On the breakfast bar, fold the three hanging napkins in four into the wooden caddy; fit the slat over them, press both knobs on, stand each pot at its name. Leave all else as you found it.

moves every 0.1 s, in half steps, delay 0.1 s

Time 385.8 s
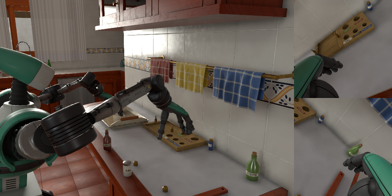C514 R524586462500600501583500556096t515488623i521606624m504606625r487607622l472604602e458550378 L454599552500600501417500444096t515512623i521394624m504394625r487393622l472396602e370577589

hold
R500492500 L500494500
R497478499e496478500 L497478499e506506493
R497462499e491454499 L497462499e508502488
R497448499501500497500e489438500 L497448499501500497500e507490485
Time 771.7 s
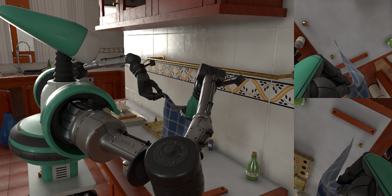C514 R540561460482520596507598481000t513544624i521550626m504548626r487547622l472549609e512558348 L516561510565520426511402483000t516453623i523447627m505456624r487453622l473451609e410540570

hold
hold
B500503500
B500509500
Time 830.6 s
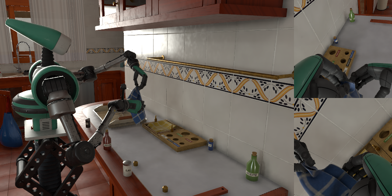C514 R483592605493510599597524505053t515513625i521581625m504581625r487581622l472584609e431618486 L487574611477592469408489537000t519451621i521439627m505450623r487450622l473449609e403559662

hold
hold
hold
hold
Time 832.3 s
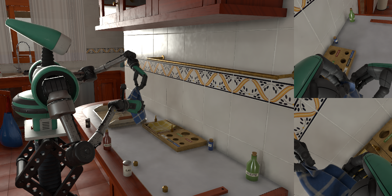C514 R483592605493510599597524505041t515519625i521574625m504575625r487575622l472577609e431618486 L487574611477592469408489537000t519451621i521439627m505450623r487450622l473449609e403559662

Rt501513497i500494498m500497499r500495500l500494500
Rt502527491i499486496m500493498r500495500l500495500
Rt504538485i499478494m500487497
Rt503527488l500497500
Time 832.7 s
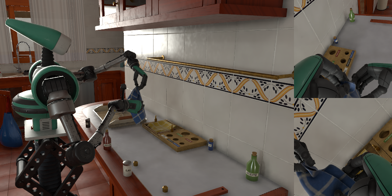C514 R483592605493510599597524505010t516540620i521562623m504568624r487567622l472569609e431618486 L487574611477592469408489537000t519451621i521439627m505450623r487450622l473449609e403559662

Rt501512496i500491498m500493499r500496500l500495500
Rt501502501i500493499m500498501r500495500l500495500
Rt500496503i500495499m500499501r500495500l501495500
Rt499493504i500496500r500495500l501496500
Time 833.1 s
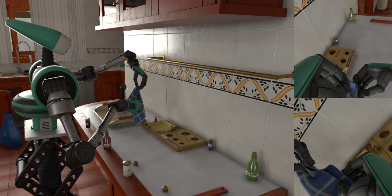C514 R483592605493510599597524505000t517549617i521560624m504561624r487562622l472564609e431618486 L487574611477592469408489537000t519451621i521439627m505450623r487450622l473449609e403559662

Rt499491505i500497500m500499501r500496500l500496500
Rt499492504i500500501m500500501
Ri500500501r500497500l500497500
Rt500497501m500499500
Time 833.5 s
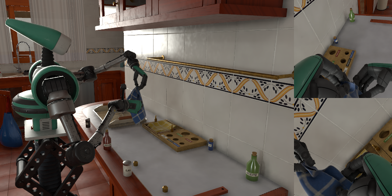C514 R483592605493510599597524505005t515539623i521558624m504560625r487558622l472559609e431618486 L487574611477592469408489537000t519451621i521439627m505450623r487450622l473449609e403559662

Rr500498500l500498500
Rr500498500
Rt500498500l500499500
Rt500498501
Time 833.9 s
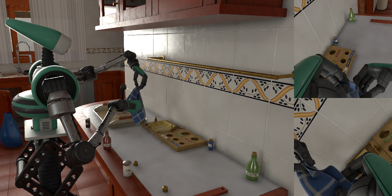C514 R483592605493510599597524505006t515537623i521558625m504559625r487555622l472557609e431618486 L487574611477592469408489537000t519451621i521439627m505450623r487450622l473449609e403559662

Ri500501500
hold
Rl500499500
Rm500500501
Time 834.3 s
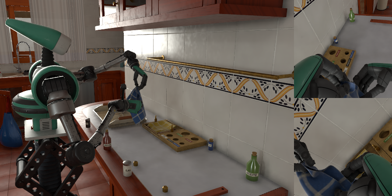C514 R483592605493510599597524505008t515535624i521559625m504559625r487554622l472557609e431618486 L487574611477592469408489537000t519451621i521439627m505450623r487450622l473449609e403559662

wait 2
Rt500501500i500498500m500499500r500499500
Rt501512496i500493498m500496498
Rt503525490i499486495m501493497
Rt505534481i499481491m501490495l500499500
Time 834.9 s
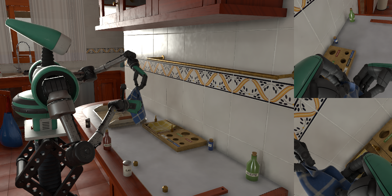C514 R483592605493510599597524505000t516541623i521555624m504557624r487553622l472556609e431618486 L487574611477592469408489537000t519451621i521439627m505450623r487450622l473449609e403559662

Rt504530483i499483492r500499500
Ri499482492m500492497
Rl500499500
Rt504528484r500499500
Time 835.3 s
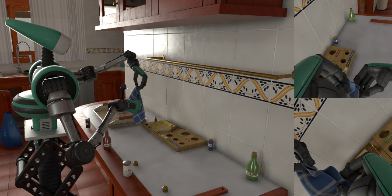C514 R483592605493510599597524505000t516545621i523555625m504554623r487553622l472555609e431618486 L487574611477592469408489537000t519451621i521439627m505450623r487450622l473449609e403559662

Ri496481492m501493497r500498500l500498500
Rm501492497
Rt505527484i497480491
Ri502479491
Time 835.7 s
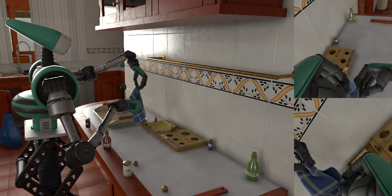C514 R483592605493510599597524505000t513546621i517556625m504553624r487551622l472553609e431618486 L487574611477592469408489537000t519451621i521439627m505450623r487450622l473449609e403559662

Rt506528484m501492496r500499500l500499500
hold
Rm500491495
Ri496479490
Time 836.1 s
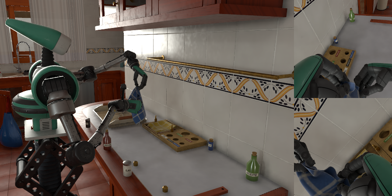C514 R483592605493510599597524505000t516547621i524556626m504554625r487550622l472552609e431618486 L487574611477592469408489537000t519451621i521439627m505450623r487450622l473449609e403559662

hold
Ri497478490r500499500
Rt506527484
hold
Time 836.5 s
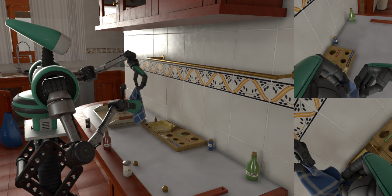C514 R483592605493510599597524505000t514548621i520556626m503553624r487549622l472552609e431618486 L487574611477592469408489537000t519451621i521439627m505450623r487450622l473449609e403559662

hold
hold
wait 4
R499498498497500497500 L499498503497498499500
R501498497495496491500 L499498503495496498500
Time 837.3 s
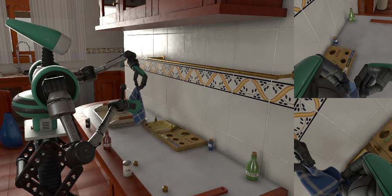C514 R483592605493510599597524505000t514548621i520556626m503553624r487549622l472552609e431618486 L487574611477592469408489537000t519451621i521439627m505450623r487450622l473449609e403559662

R505494496490492485500 L498500507490490497500e482504515
R509492495484488480500l500499500 L497500510488486496500
R511490494482488479500e552460472 L498498511485486495500
R511488494482488479500 L498498511485486495500
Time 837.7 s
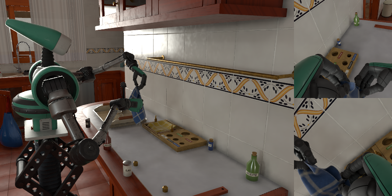C514 R484591604488520597599513509000t514548621i520556626m503553624r487549622l472551609e436615483 L487573612482590461405494530000t519451621i521439627m505450623r487450622l473449609e400561665

R512488493482488479500 L499500513485486495500
R511488496481486477500 L500500511485486495500
R512486498481488477500m502491496 L500498513485486493500
R513486500482490479500 L500498513485486493500
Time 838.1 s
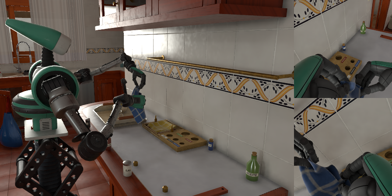C514 R486589603484535592598499517000t514548621i520556626m503553624r487549622l472551609e446606478 L487573614490586450402501521000t519451621i522439627m505450623r487450622l473449609e394564668

R513486500482490479500 L500498513485486493500
R513484500482490479500 L502500512486486492500
R515484499482490479500 L502500512486488492500
R513484501482492479500 L502500512488488492500
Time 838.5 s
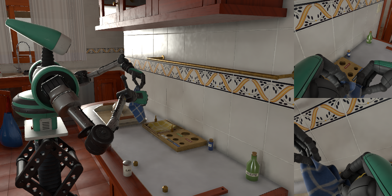C514 R489586603484549586596487525000t514548621i520556626m504554624r487549622l472551609e453599478 L488573616501580441401508511000t519451621i522439627m505450623r487450622l473449609e389568671

R511484502482494479500 L502498512488488492500
R512482504480494480500 L502498512488488490500
R513482506480494480500 L502500512488490490500
R513482506480494482500 L505500513488490490500
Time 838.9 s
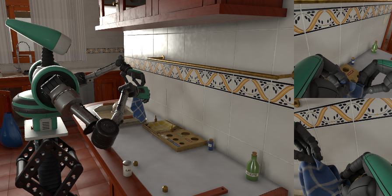C514 R492584603489563577592477532000t514548621i520556626m504554624r487549622l472551609e459593480 L489572619511574434401516501000t519451621i522439627m505450623r487450622l473449609e384571672

R513482506480494482500 L507500512489490487500
R515482507480496480500 L507500512489488487500
R516478509480496480500 L507498512489488487500
R517478511480496480500e524470525 L507498514489490489500
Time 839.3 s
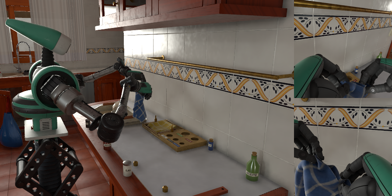C514 R495581604496574567587470539000t514548621i520557626m504554624r487549622l472551609e464589484 L490572621523567430403524492000t519451620i521439627m505450623r487450622l473449609e379575673

R519478512479496478500e525468527 L510500515489490489500
R519478512479498478500 L512500515489488487500
R521476511477498479500 L512500515489488487500
R522474513477498479500i499477489 L512500515489490487500
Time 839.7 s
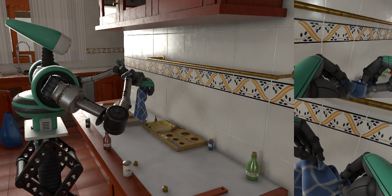C514 R500577606506584554581464546000t514549621i520557626m504554624r487549622l472551609e469583490 L493572624534559427407531482000t519451620i521439627m505450623r487450622l473449609e376578673

R523474515477500479500 L514500514490490485500
R522478513479500478500 L514500514491490486500
R517482511483500483500 L511498511494492489500
R509488507489500489500 L507498506495494493500
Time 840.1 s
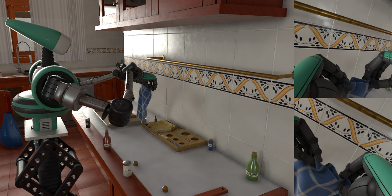C514 R505572608519589541575460553000t515549620i522557626m504554625r487549622l472551609e473577497 L496571627544551426412539474000t519451620i521438627m505450623r487450622l473449609e374581672

R503492503 L503500503
L500500500499498498500
hold
hold
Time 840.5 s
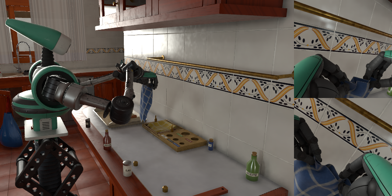C514 R506571609522590538574459554000t515549620i522557626m504554625r487549622l472551609e474575500 L497571628547548426413541471000t519451620i521438627m505450623r487450622l473449609e374582672

R500500500
hold
hold
hold
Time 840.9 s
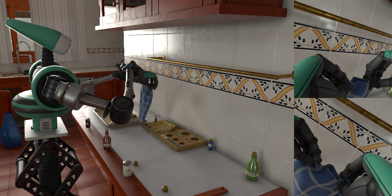C514 R506571609522590538574459554000t515549620i522557626m504554625r487549622l472551609e474575500 L497571628547548426413541471000t519451620i521438627m505450623r487450622l473449609e374582672

hold
hold
hold
hold
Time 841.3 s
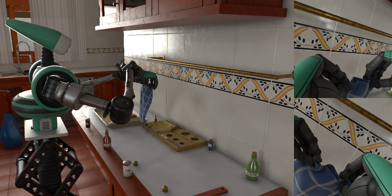C514 R506571609522590538574459554000t515549620i522557626m504554625r487549622l472551609e474575500 L497571628547548426413541471000t519451620i521438627m505450623r487450622l473449609e374582672

hold
hold
hold
hold
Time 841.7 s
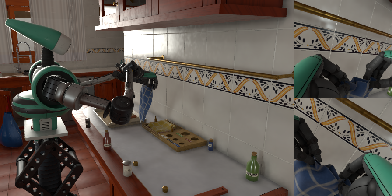C514 R506571609522590538574459554000t515549620i522557626m504554625r487549622l472551609e474575500 L497571628547548426413541471000t519451620i521438627m505450623r487450622l473449609e374582672

hold
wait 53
R503498503497502499500 L503500501
R507498506494502496500 L507504506
R514496514493504492500 L515508512499502498500
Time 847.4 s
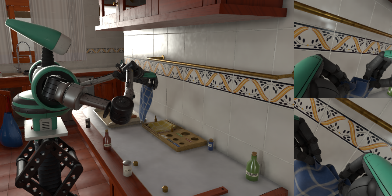C514 R506571609522590537574459554000t515549620i522557626m504554625r487549622l472551609e474575500 L497571628547548426413541471000t519451620i521438627m505450623r487450622l473449609e374582672

R520494520489506489500 L523512517499502496500
R524494523487508488500 L528514517
R525494523486510486500 L529516519499500496500
R523494521488510485500 L526516518499500496500
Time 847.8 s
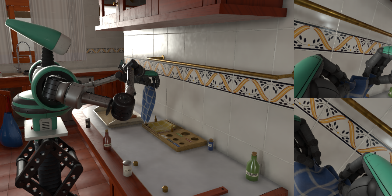C514 R510570612530591530573458554000t515549620i522557626m504554625r487549622l472551609e475572507 L502574630547547425414542472000t519451620i521438627m505450623r487450622l473449609e377585670

R520494520489508487500 L525514516499500496500
R516496515490506491500 L519508512
R512496510493504494500 L512506508499500498500
hold
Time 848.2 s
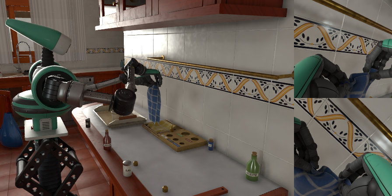C514 R515569616539590520573457553000t515549620i522557626m504554625r487549622l472551609e475569514 L507577634548545425414543472000t519451620i521438627m505450623r487450622l473449609e382588666

L501500502
L500500500
hold
hold
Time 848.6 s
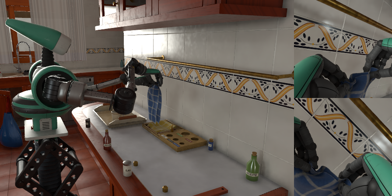C514 R516569617540590519573456553000t515549620i522557626m504554625r487549622l472551609e475569515 L508577634548545425415544472000t519451620i521438627m505450623r487450622l473449609e383588666

R500498500
hold
hold
hold
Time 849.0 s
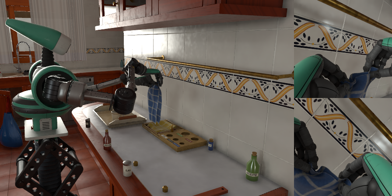C514 R516569617540590519573456553000t515549620i522557626m504554625r487549622l472551609e475569515 L508577634548545425415544472000t519451620i521438627m505450623r487450622l473449609e383588666

hold
hold
hold
hold
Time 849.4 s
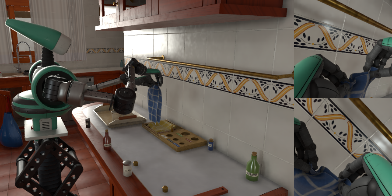C514 R516569617540590519573456553000t515549620i522557626m504554625r487549622l472551609e475569515 L508577634548545425415544472000t519451620i521438627m505450623r487450622l473449609e383588666

hold
R500504500 L498504501
R498510501 L498510501e496500501
R498518501501500497500 L498520501e496504500
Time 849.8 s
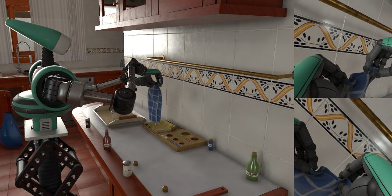C514 R516569617540590519573456553000t515549620i522557626m504554625r487549622l472551609e475569515 L507577634548545425415544472000t519451620i521438627m505450623r487450622l473449609e382588665

R498526501 L499530503502500499500
R498530501502500499500 L501534502
R498528501502498499500e498510490 L501532502503498497500
R498526501504498499500e498508490 L500530500
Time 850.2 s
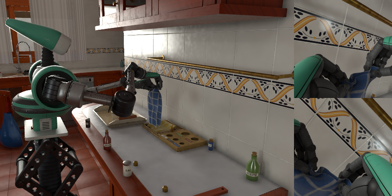C514 R515575617541589520572455553000t515549620i522557626m504554625r487549622l472551609e475572514 L508583635548545425415545472000t519451620i521438627m505450623r487450622l473449609e382591665

R500526500 L498528501504498499500
R499524503502500499500 L499524503504498499500
R501524502501500497500 L501524504506498498500
R508524504503500497500 L508524504506498498500
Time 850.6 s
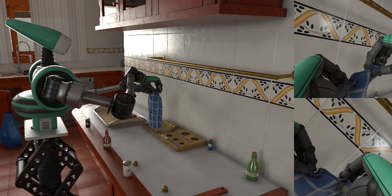C514 R515580618542588522571453552000t515549620i522557626m504554625r487549622l472551609e474574512 L508589635550547427416547472000t519451620i521438627m505450623r487450622l473449609e381594663

R515522507 L513522506506498500500
R521520509504500499500 L518518508506498500500
R524518512504498499500 L521518511508496499500
R524518512504498499500 L521518511507496497500
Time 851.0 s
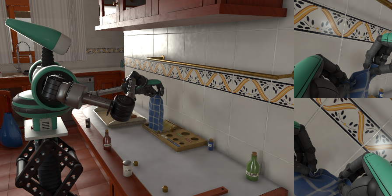C514 R519585620543587524571451551000t515549620i522557626m504554625r487549622l472551609e473577512 L511594637551550430417549473000t519451620i521438627m505450623r487450622l473449609e383595661

R523518511504498499500 L521518509507496497500
R522518509506498498500 L519518510508496499500
R521518509 L517518511508496499500
R521518511506500498500 L517518511506494500500
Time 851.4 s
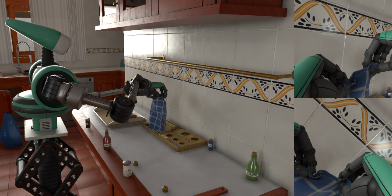C514 R524589622543586527569449551000t515549620i522557626m504554625r487549622l472551609e473578513 L515598639554553434418551474000t519451620i521438627m505450623r487450622l473449609e386596658

R521518511506498498500 L518516508506494498500
R521518511506498498500 L519516510507496497500
R519516510506498498500 L516516509508496499500
R515512507 L513510506
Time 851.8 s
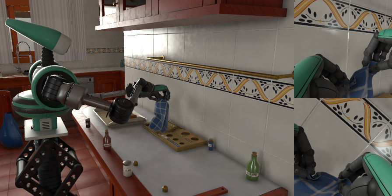C514 R528593625544585530568447550000t515549620i522557626m504554625r487549622l472551609e472580515 L519602641557555439420554474000t519451620i521438627m505450623r487450622l473449609e389596656

R510508505502498499500 L508506504504498499500
L503502503
hold
hold
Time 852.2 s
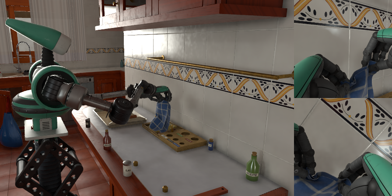C514 R530594626544584532568446550000t515549620i522557626m504554625r487549622l472551609e471581516 L521603642558556441420555474000t519451620i521438627m505450623r487450622l473449609e391596654

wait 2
L500500500
hold
R502500499 L500500500
R505502502 L503502501
R511506507502500499500 L508506505502498499500
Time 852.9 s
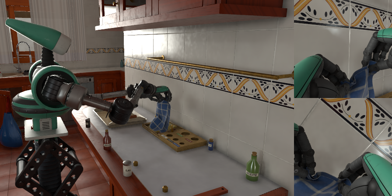C514 R531595626544584532568446550000t515549620i522557626m504554625r487549622l472551609e471581516 L521603642558556441420555474000t519451620i521438627m505450623r487450622l473449609e391596654

R519512510504500499500e502498510 L516510509504496499500
R523518511504500499500 L519514510504496499500
R524518512 L521518509506496500500
R521516511504498499500 L519516510508496499500
